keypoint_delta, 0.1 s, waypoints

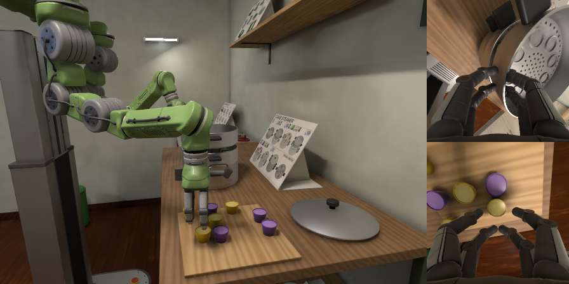R -46 323 572, 0 100 0, 0 0 -100, 50, tips 18 -33 147, 18 33 147, -18 8 147, -18 -8 147. L -132 185 1096, 36 92 -15, 84 -39 -37, 0, tips 18 7 147, 18 -7 146, -18 -9 147, -18 6 147. Base. Camera 1242, 0 21 98, 100 2 0

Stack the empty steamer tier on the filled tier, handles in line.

R499500501501500504501499495t500500500i500500500m500500500r500500500 L499502502507495495499500498t500473484i500533477m500536476r500465475 B500500500
